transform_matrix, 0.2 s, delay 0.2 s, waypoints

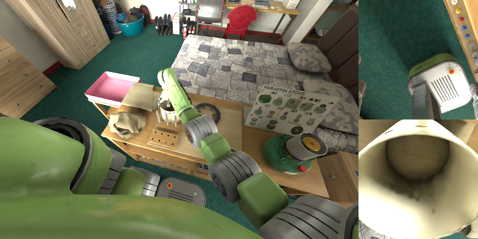R 584 209 152, 17 5 -98, -26 97 0, 126, tips 19 -78 143, 18 77 144, -18 79 144, -18 -80 143. L 83 528 49, 0 0 -100, 87 -50 0, 126, tips 18 74 147, 18 -74 147, -18 -74 147, -18 74 147. Base. Camera 99 21 778, 51 14 -85, 26 -97 0
right matrix: -0.951 -0.258 0.171 0.584 -0.253 0.966 0.047 0.209 -0.177 0.002 -0.984 0.152; gripper: 0.126; thumb: 0.019 -0.078 0.143; index: 0.018 0.077 0.144; middle: -0.018 0.079 0.144; ring: -0.018 -0.080 0.143
left matrix: 0.497 0.868 0.002 0.083 0.868 -0.497 0.002 0.528 0.003 0.001 -1.000 0.049; gripper: 0.126; thumb: 0.018 0.074 0.147; index: 0.018 -0.074 0.147; middle: -0.018 -0.074 0.147; ring: -0.018 0.074 0.147
base: 0.000 0.000 0.000

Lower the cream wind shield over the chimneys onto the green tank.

right matrix: -0.951 -0.258 0.168 0.585 -0.255 0.966 0.041 0.208 -0.173 -0.004 -0.985 0.157; gripper: 0.124; thumb: 0.018 -0.052 0.150; index: 0.018 0.033 0.152; middle: -0.018 0.035 0.151; ring: -0.018 -0.032 0.152
left matrix: 0.504 0.864 0.004 0.084 0.864 -0.504 0.002 0.527 0.004 0.002 -1.000 0.050
